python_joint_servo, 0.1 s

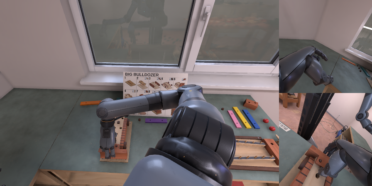R joints 6 66 -29 118 93 -79 -86, 365 -254 91, 2 -5 -100, -49 87 -5, 50, tips 17 14 124, 27 80 124, 6 80 125, -13 40 66. L joints 24 14 0 70 83 -60 -11, 642 97 135, -12 -88 -46, -97 21 -15, 35, tips 17 -11 123, 27 -81 125, 6 -44 75, -13 -41 67. Torso joints 765. Base. Head -58 42. Camera 95 -71 727, 39 -63 -67, -85 -53 0
right.servo_j([0.113, 1.149, -0.511, 2.059, 1.614, -1.377, -1.493])
right.gripper.move(0.050)
right.move_thumb(0.017, 0.014, 0.124)
right.move_index(0.027, 0.080, 0.124)
right.move_middle(0.006, 0.080, 0.125)
right.move_ring(-0.013, 0.040, 0.066)
left.servo_j([0.415, 0.239, 0.001, 1.213, 1.457, -1.042, -0.195])
left.gripper.move(0.035)
left.move_thumb(0.017, -0.011, 0.123)
left.move_index(0.027, -0.081, 0.125)
left.move_middle(0.006, -0.044, 0.075)
left.move_ring(-0.013, -0.041, 0.067)
torso.move(0.765)
base.move(0.000, 0.000, 0.000)
head.move(-1.011, 0.732)

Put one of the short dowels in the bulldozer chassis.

right.servo_j([0.113, 1.157, -0.502, 2.069, 1.623, -1.382, -1.486])
right.gripper.move(0.054)
right.move_thumb(0.017, 0.010, 0.124)
right.move_index(0.027, 0.084, 0.124)
right.move_middle(0.006, 0.084, 0.125)
right.move_ring(-0.013, 0.040, 0.067)
left.move_thumb(0.017, -0.010, 0.123)
left.move_index(0.026, -0.080, 0.125)
left.move_middle(0.006, -0.043, 0.075)
